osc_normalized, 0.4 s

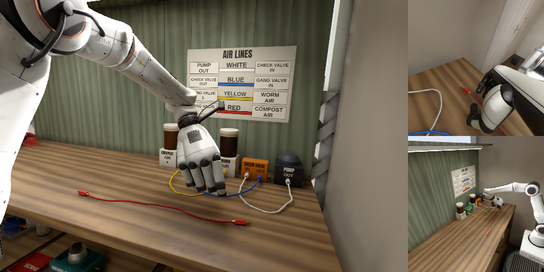R 547 -177 71, 18 -30 -94, -90 -44 -3, 18, tips 24 39 154, 24 94 157, 9 62 106, -14 57 94, -30 56 84. Base. Camera 6 -312 329, 93 32 -19, 34 -94 4

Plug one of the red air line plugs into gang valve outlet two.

[-0.143, -0.158, -0.095, -0.032, 0.030, -0.246, 0.74, 0.000, 0.000, 0.000, 0.000, 0.000, 0.000, 0.000, 0.000, 0.000, 0.000, 0.000, 0.000, 0.000, 0.000, 0.000, 0.000, 0.000, 0.000]
